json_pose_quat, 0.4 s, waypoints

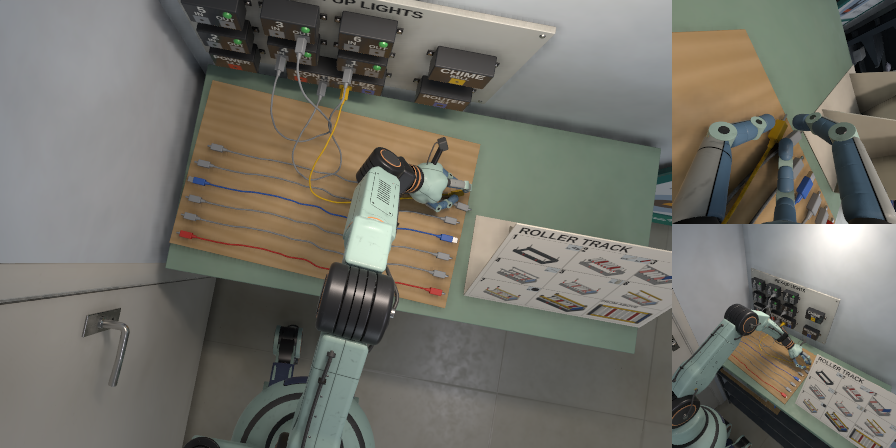R 566 -243 900, 9 -77 -63, -83 -41 38, 25, tips 0 -21 147, 17 10 146, -17 12 145. Base. Camera 347 27 2015, 8 -1 -100, 17 -98 2
{"arm": {"position": [0.566, -0.243, 0.900], "rotation": [0.359, 0.803, -0.409, 0.241], "gripper": 0.025, "thumb": [0.000, -0.021, 0.147], "index": [0.017, 0.010, 0.146], "middle": [-0.017, 0.012, 0.145]}, "base": [0.000, 0.000, 0.000]}

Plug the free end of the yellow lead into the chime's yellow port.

{"arm": {"position": [0.566, -0.243, 0.899], "rotation": [0.359, 0.804, -0.409, 0.241], "gripper": 0.028, "thumb": [0.000, -0.021, 0.146], "index": [0.018, 0.010, 0.146], "middle": [-0.020, 0.011, 0.147]}}
